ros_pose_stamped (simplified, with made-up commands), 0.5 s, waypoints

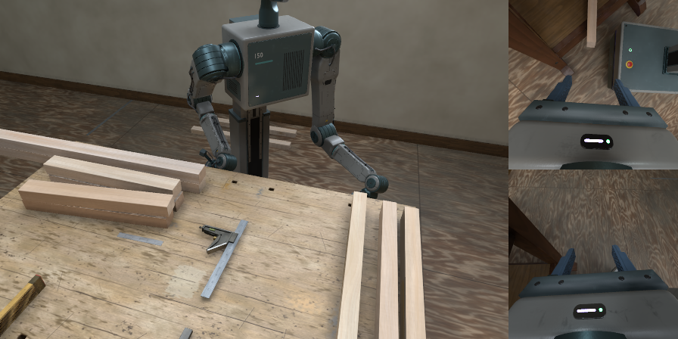R -31 -314 696, -59 -50 -63, -71 69 12, 70. L 451 170 622, -7 -47 -88, -100 2 7, 80. Camera 1279 -687 1743, -71 36 -60, 46 89 0
right_pose: {position: {x: -0.0312, y: -0.3138, z: 0.6965}, orientation: {x: 0.375, y: -0.822, z: 0.117, w: 0.412}}
right_gripper: {position: 0.0699}
left_pose: {position: {x: 0.4508, y: 0.1700, z: 0.6216}, orientation: {x: 0.684, y: -0.688, z: 0.144, w: 0.197}}
left_gripper: {position: 0.0800}

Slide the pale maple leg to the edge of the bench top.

right_pose: {position: {x: -0.0315, y: -0.3138, z: 0.8299}, orientation: {x: 0.375, y: -0.822, z: 0.117, w: 0.412}}
left_pose: {position: {x: 0.4510, y: 0.1701, z: 0.7545}, orientation: {x: 0.684, y: -0.688, z: 0.144, w: 0.197}}
